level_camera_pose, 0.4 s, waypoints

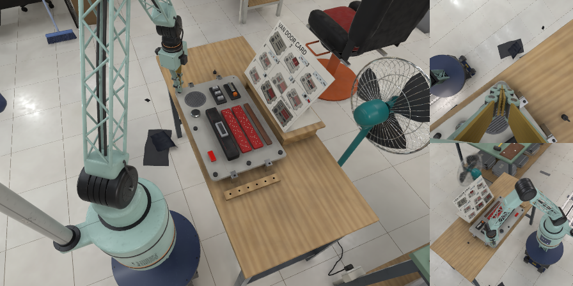R -181 958 1001, 0 100 0, 40 0 91, 0. Base. Camera 1036, 0 82 57, 100 0 0
R455739500500600500540500591000 B500500500

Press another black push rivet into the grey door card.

R460734506497600501539500592000
